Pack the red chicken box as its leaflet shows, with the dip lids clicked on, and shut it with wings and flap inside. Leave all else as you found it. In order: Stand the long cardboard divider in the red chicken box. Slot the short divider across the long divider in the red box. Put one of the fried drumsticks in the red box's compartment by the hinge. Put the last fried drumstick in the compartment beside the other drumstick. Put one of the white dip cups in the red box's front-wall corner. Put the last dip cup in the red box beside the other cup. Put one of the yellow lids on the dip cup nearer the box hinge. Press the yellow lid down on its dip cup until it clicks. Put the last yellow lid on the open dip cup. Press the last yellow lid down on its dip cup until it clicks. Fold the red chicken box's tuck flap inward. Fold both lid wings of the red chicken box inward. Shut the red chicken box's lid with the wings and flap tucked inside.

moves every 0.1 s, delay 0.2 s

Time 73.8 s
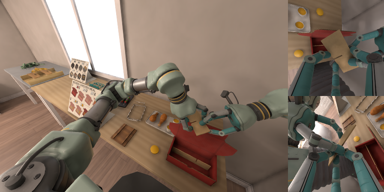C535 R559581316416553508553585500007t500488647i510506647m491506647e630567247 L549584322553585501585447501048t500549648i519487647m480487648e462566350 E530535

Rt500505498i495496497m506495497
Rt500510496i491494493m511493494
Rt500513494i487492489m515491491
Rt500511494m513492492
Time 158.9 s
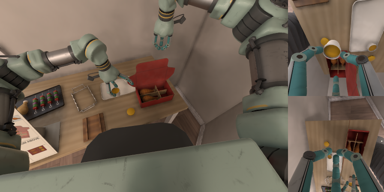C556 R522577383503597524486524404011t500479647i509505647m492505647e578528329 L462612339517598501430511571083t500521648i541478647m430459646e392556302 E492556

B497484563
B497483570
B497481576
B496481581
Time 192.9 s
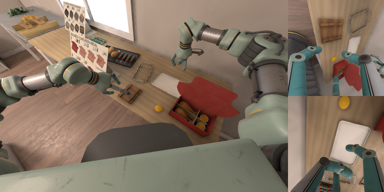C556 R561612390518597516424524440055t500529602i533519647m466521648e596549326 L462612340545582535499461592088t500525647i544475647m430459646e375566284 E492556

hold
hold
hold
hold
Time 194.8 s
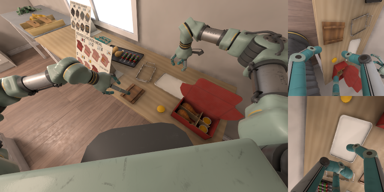C556 R561612390518597516424524439060t500529602i534520647m460523647e595549326 L462612340545582535499461592088t500525647i544475647m430459646e375566284 E492556

R554517479t500500501
R561520476
R565522475
R566523474
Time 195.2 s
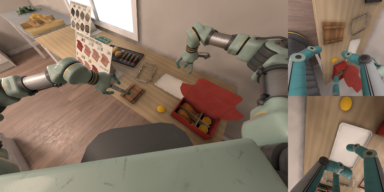C556 R572616386518597516424524440060t500528602i534520647m460523647e605551320 L462612340545582535499461592088t500525647i544475647m430459646e375566284 E492556

R566523474t500500499
R565523474
R560524476
R553526479
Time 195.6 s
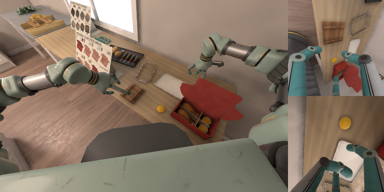C556 R593623378518597516424524439060t500529603i534520647m460523647e618555308 L462611340545582535499461592088t500525647i544475647m430459646e374566284 E492556

R540528484
R527529488
R514525493
R506519496
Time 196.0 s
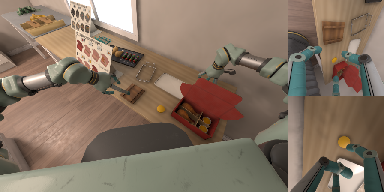C556 R611632372518597516424524440060t500529602i534520647m460523647e626558298 L462611340545582535499461592088t500525647i544475647m430459646e374566284 E492556

R501510498
R499504499
hold
hold
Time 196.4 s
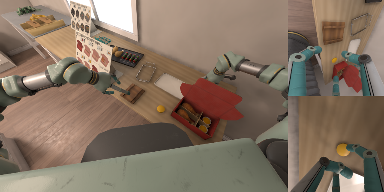C556 R615640370518597516424524439060t500529602i534520647m460523647e627561297 L462612340545582535499461592088t500525647i544475647m430459646e374566284 E492556

hold
hold
hold
R498498499
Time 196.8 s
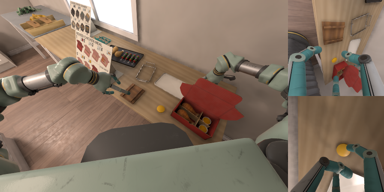C556 R615640370518597516424524440060t500528602i534520647m460523647e627562297 L462612340545582535499461592088t500525647i544475647m430459646e374566284 E492556

hold
hold
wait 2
R498504499500499500500
R498512499
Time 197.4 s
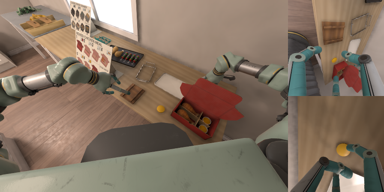C556 R615640370518597516424524440060t500528602i534520647m460523647e627562297 L462612340545582535499461592088t500525647i544475647m430459646e374566284 E492556

R498523498
R499529499
R499529498
R499523499
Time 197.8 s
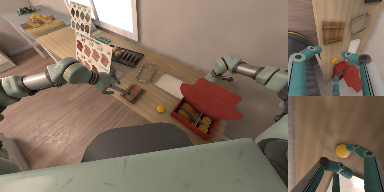C556 R615645370518597516425524439060t500529602i534520647m460523647e626563298 L462612340545582535499461592088t500525647i544475647m430459646e374566284 E492556

R498515499
R499508499
R499503499
hold
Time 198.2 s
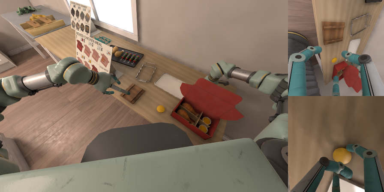C556 R615653370518597516425524439060t500528602i534520647m460523647e624567299 L462612340545582535499461592088t500525647i544475647m430459646e374566284 E492556

hold
Rm498501499
hold
Ri497499500m504497500
Rm503498500
Rt500500499m503498500
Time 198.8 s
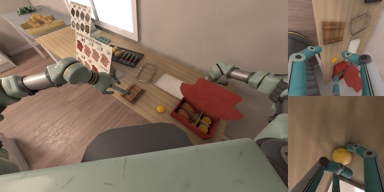C556 R615654371518597516425524439061t500529602i534519647m459524646e624568299 L462612340545582535499461592088t500525647i544475647m430459646e374566284 E492556

Ri498499500m502499500
Rm502499500
Rt500500501i498499500
hold
